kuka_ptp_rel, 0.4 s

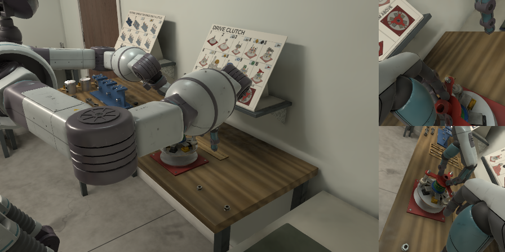R joints -45 93 67 107 122 -69 -59, 559 -453 208, 0 -1 -100, 29 96 0, 58, tips 22 5 153, 21 112 155, 9 54 93. L joints 101 13 -83 111 49 -82 65, 597 -228 167, 0 2 -100, -85 52 1, 26, tips 21 -33 153, 33 -77 154, 8 -80 155. Torso joints 491. Base. Camera -63 -1185 702, 54 73 -42, 80 -60 0

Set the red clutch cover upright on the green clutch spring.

R: GRIP(84.0)
R: SET_thumb({thumb_x -0.2, thumb_y -15.0, thumb_z -2.0})
R: SET_index({index_x -0.1, index_y 12.3, index_z -2.7})
L: GRIP(10.9)
